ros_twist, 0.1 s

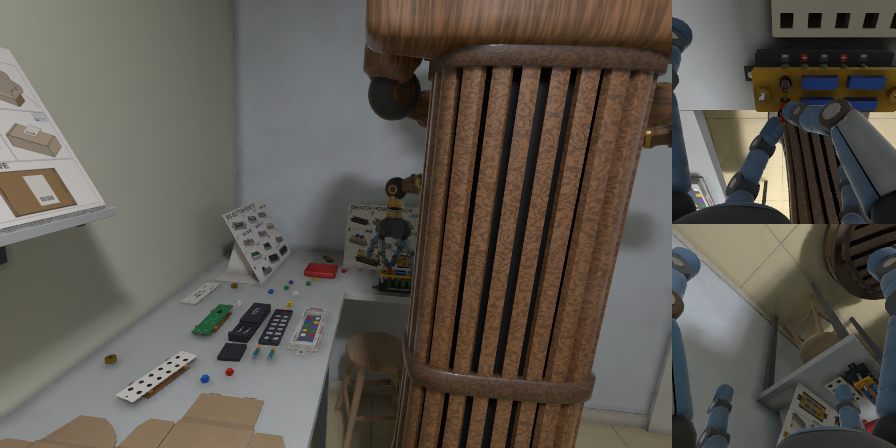R 428 -350 287, 0 0 -100, 0 100 0, 195, tips 0 -110 179, 109 0 179, 0 109 179, -109 0 179. L 456 182 110, 0 0 -100, 68 -73 0, 4, tips 0 11 179, 115 0 177, 0 -12 179, -116 0 177. Base. Camera -856 294 553, 97 7 -23, 9 -100 4

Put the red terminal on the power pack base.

right_twist: {linear: {x: 0.000, y: 0.000, z: 0.000}, angular: {x: 0.00, y: 0.00, z: 0.00}}
right_gripper: {position: 0.195}
right_thumb: {thumb_x: 0.000, thumb_y: 0.000, thumb_z: 0.000}
right_index: {index_x: 0.000, index_y: 0.000, index_z: 0.000}
right_middle: {middle_x: 0.000, middle_y: 0.000, middle_z: 0.000}
right_ring: {ring_x: 0.000, ring_y: 0.000, ring_z: 0.000}
left_twist: {linear: {x: 0.000, y: 0.000, z: 0.000}, angular: {x: 0.00, y: 0.00, z: 0.00}}
left_gripper: {position: 0.000}
left_thumb: {thumb_x: 0.000, thumb_y: 0.000, thumb_z: 0.000}
left_index: {index_x: 0.000, index_y: 0.000, index_z: 0.000}
left_middle: {middle_x: 0.000, middle_y: 0.000, middle_z: 0.000}
left_ring: {ring_x: 0.000, ring_y: 0.000, ring_z: 0.000}
cmd_vel: {linear: {x: 0.000, y: 0.000}, angular: {z: 0.00}}
